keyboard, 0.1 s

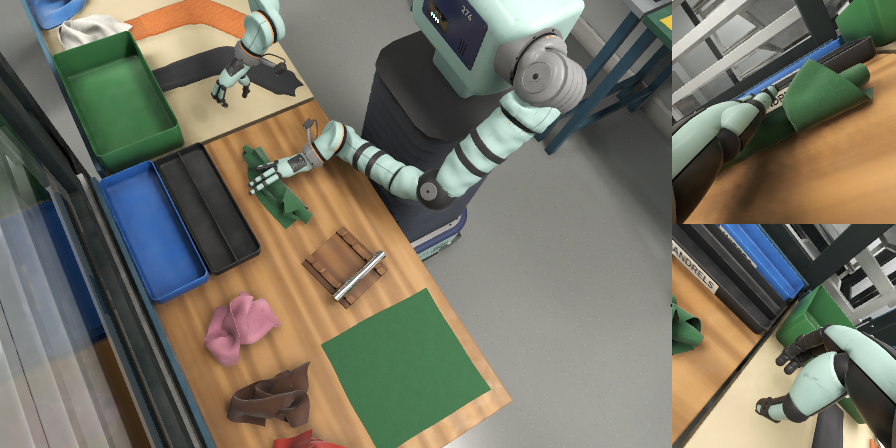R -162 1040 787, 0 100 0, -87 0 -49, 40, tips 12 13 105, 18 65 105, 3 66 106. L -69 1159 631, -52 85 -6, 63 43 65, 25, tips 46 -87 63, 22 -120 82, 4 -130 83. Base. Camera 1938, 8 91 40, 100 -8 0

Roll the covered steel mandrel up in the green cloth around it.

L> d5 r3 w4 x1
